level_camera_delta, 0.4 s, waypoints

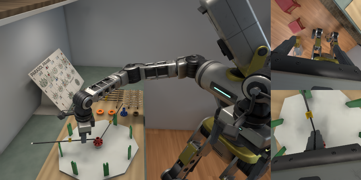R -209 615 584, -10 99 -3, -36 -1 93, 2. L 258 379 315, 0 100 0, -43 0 90, 110. Base. Camera 701, 2 52 86, 100 -3 0

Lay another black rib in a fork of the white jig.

R500511502500500500498 L500500500
